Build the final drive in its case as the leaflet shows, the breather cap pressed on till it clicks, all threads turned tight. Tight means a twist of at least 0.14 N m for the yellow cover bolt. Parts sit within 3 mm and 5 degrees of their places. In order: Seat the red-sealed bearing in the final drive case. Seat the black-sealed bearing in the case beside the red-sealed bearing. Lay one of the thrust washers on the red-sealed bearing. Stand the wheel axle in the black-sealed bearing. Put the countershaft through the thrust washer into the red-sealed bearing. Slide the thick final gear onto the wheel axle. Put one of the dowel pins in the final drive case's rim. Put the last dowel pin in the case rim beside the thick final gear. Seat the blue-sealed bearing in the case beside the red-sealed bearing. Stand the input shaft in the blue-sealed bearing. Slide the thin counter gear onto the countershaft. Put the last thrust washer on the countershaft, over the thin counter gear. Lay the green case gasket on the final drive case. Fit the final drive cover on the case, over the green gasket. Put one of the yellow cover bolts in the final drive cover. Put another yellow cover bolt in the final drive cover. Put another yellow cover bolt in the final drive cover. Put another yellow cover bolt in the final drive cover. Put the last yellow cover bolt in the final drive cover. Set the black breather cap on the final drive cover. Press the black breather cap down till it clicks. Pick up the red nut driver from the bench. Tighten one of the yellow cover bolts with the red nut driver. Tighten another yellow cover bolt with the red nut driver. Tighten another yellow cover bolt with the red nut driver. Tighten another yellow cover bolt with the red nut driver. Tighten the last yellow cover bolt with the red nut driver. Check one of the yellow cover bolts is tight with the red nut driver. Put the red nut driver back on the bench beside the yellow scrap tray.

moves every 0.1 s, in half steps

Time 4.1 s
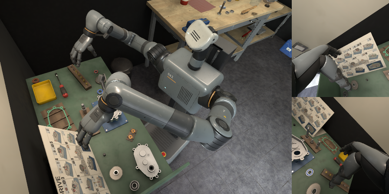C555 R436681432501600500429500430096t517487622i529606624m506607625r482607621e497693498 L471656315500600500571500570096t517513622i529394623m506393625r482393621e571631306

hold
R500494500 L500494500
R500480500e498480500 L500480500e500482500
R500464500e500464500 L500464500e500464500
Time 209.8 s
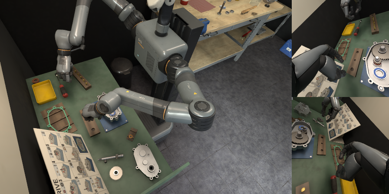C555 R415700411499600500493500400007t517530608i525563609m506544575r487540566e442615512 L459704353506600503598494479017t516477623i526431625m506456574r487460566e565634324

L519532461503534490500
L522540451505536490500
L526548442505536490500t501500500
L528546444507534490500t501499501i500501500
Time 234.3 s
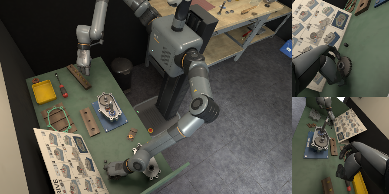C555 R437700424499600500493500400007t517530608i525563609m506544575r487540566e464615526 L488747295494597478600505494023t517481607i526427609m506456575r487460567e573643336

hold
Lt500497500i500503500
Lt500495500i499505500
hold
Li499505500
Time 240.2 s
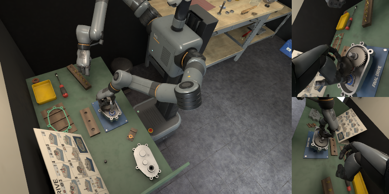C555 R437700424499600500493500400007t517530608i525563609m506544575r487540566e464615526 L468717381508597476600492501010t517474609i525438609m506455563r487458557e555630343

L502508500
L502506500
L500502500
hold
hold
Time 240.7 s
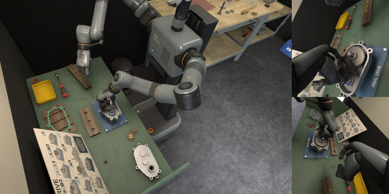C555 R437700424500600500493500400007t517530608i525563609m506544575r487540566e464615526 L468719381508597476600492501010t517474609i525438609m506455563r487458557e554631342

L500504502
L500510502
L502512500t502492495i499510495r500499500
L502512500t501494496i499508496
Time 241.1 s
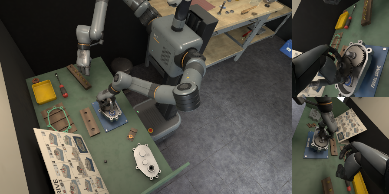C555 R437700424500600500493500400007t517530608i525563609m506544575r487540566e464615526 L468721381508597476600492501010t517474609i525438609m506455563r486458557e554633342

Lt501498499i500503499r500500499
Lt500501500i500500499r500501500
L500498500t500502500i500499499
Lt500503500i500498500e498492504
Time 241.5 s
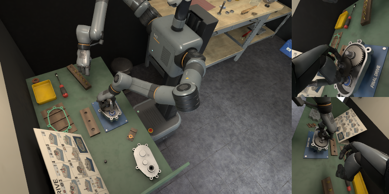C555 R437700424499600500493500400007t517530608i525563609m506544575r487540566e464615526 L468722382508597476600492501011t517474608i525438609m506455563r487458556e554633342

Lt500503500i500497500
Lt500506500i501493500m500500502r500500502
Lt500506500i501491500m500501506r500501505
Lt500503499m500502507r500501507
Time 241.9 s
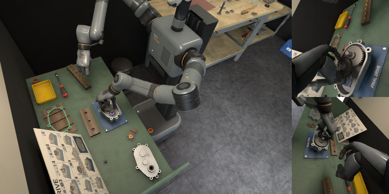C555 R437700424499600500493500400007t517530608i525563609m506544575r487540566e464615526 L468721382508597476600492501020t517480608i526431609m506456566r487458558e553632343

Lm500501507r500502506
Lm500500506r500501505
L500494500t500499500
L500488500r500500502
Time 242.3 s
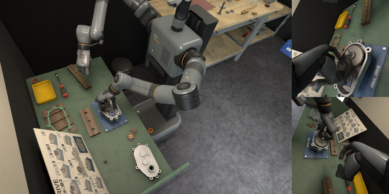C555 R437700424499600500493500400007t517530608i525563609m506544575r487540566e464615526 L468721381508597476600492501022t517481608i526427609m506457574r487460565e554632343

L500484500
L500480500
L500474502
L500470502
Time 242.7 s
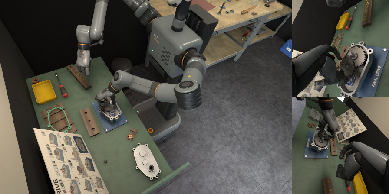C555 R437700424499600500493500400007t517530608i525563609m506544575r487540566e464615526 L468717382508597476600492501022t517480608i526427609m506456574r487460566e555630343

L500468500
L500470500
L502482500m500500501
hold
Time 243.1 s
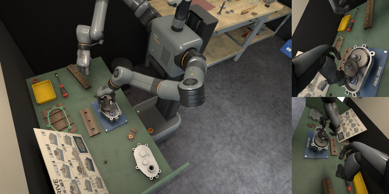C555 R437700424499600500493500400007t517530608i525563609m506544575r487540566e464615526 L468711382508597476600492501022t517480608i526427609m506457574r487460566e557627343

hold
hold
L500488500t500495500i499505500
L500472500
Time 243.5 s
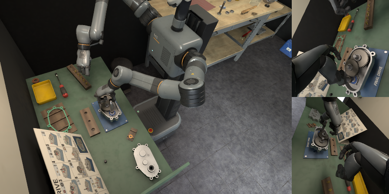C555 R437700424500600500493500400007t517530608i525563609m506544575r487540566e464615526 L468709381508597476600492501019t517478608i526430609m506457575r487460566e557627343

L500454500502500500500
L502440498e523466508
L513426489502502500500t500501500i500503499m500500499
L526422476504504500500i500501500m500499500
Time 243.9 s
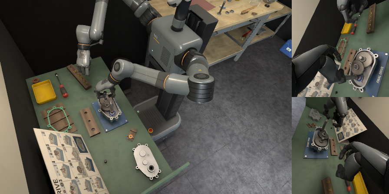C555 R437700424500600500493500400007t517530608i525563609m506544575r487540566e464616526 L470695380507597478600493500014t517476608i526433609m506456575r487460566e563621344

L546440453508506501500t500501499i500502499
L565464435512506501500t501496498i500504498m500500498r500499498
L574484423514506501500t500498500i500499500m500501500r500500501
L574500423512506501500r500500501
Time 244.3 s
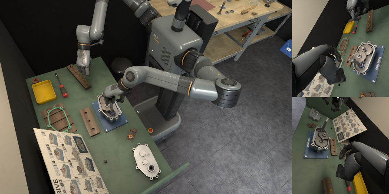C555 R437700424500600500493500400007t517530608i525563609m506544575r487540566e464616526 L484689366505599486600495495012t517474607i526435608m506456574r487460566e587623342

L565526431508506501500m500500501
L557550442508506501500
L543574455508504501500
L533590464508504501500
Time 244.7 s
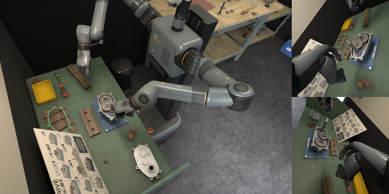C555 R437700424500600500493500400007t517530608i525563609m506544575r487540566e464616526 L495701355503600492599496490013t517474608i526433609m506456575r487460567e604630344

L528598470506504500500
L526598472506504502500
L526594474506504502500
L526588476506504502500e488508493
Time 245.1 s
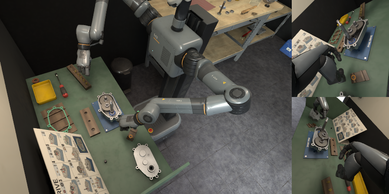C555 R437700424499600500493500400007t517530608i525563609m506544575r487540566e464616526 L501722349501600497599498487013t517474608i526433609m506456575r487460567e605634343

L522574478506504502500
L515560481
L513546487504500500500
L509530493
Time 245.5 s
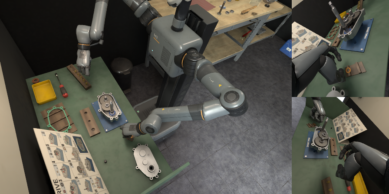C555 R437700424499600500493500400007t517530608i525563609m506544575r487540566e464615526 L504734346500600501599500486013t517474608i526433609m506456575r487460567e602635341

L506514496
hold
L500500500500500500500
L500500500
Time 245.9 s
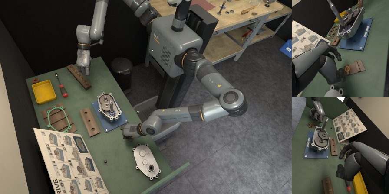C555 R437700424499600500493500400007t517530608i525563609m506544575r487540566e464615526 L504735346500600501599500485013t517474608i526433609m506456575r487460567e601636341

hold
L500500500
L500510500
L500524500
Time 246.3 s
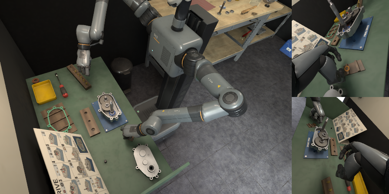C555 R437700424499600500493500400007t517530608i525563609m506544575r487540566e464615526 L505737345500600501599500486013t517474608i526433609m506456575r487460567e601636341

L500532502
L500532502
L500526500
L500520500
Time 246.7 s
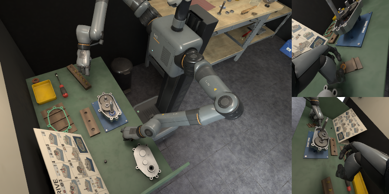C555 R437700424499600500493500400007t517530608i525563609m506544575r487540566e464615526 L504743346500600501599500485013t517474608i526433609m506456575r487460567e598639339

L500516500
L500516502
L500510500
hold
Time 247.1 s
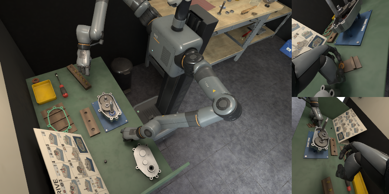C555 R437700424499600500493500400007t517530608i525563609m506544575r487540566e464615526 L504746346500600501599500485013t517474607i526433609m506456575r487460567e597642339

hold
Lt500497500i500503500
Lt500495500i499505500
hold
Li499505500
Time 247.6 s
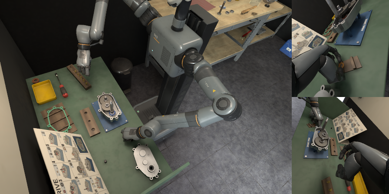C555 R437700424499600500493500400007t517530608i525563609m506544575r487540566e464615526 L504746346500600501599500486007t517470607i525437609m506456575r487460567e597642339

Li500504500
Lt500503500i500500501
Lt501501499i500502499m500500499r500500499
Lt501500499m500500497r500500497
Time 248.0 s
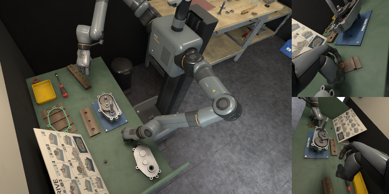C555 R437700424499600500493500400007t517530608i525563609m506544575r487540566e464615526 L504746346500600501599500486007t518471607i525439608m506456574r487460566e597642339

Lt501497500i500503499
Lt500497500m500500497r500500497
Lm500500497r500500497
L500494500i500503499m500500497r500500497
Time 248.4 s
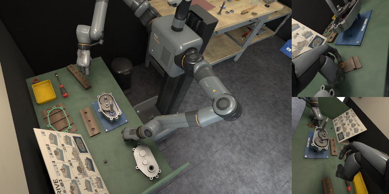C555 R437700424499600500493500400007t517530608i525563609m506544575r487540566e464615526 L504746346500600501599500486007t517471607i525439609m506456570r487460562e597642339

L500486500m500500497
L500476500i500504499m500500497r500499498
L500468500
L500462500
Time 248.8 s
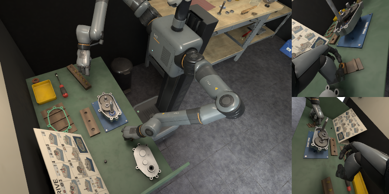C555 R437700424499600500493500400007t517530608i525563609m506544575r487540566e464615526 L504740345500600501599500486007t517471608i525440609m506456567r487459560e599639340

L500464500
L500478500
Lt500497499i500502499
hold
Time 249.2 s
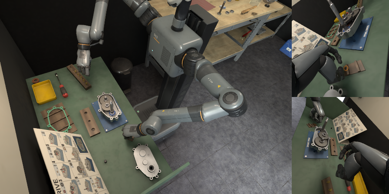C555 R437700424499600500493500400007t517530608i525563609m506544575r487540566e464615526 L504736345500600501599500486002t517468607i525443608m506456567r487459560e601636341

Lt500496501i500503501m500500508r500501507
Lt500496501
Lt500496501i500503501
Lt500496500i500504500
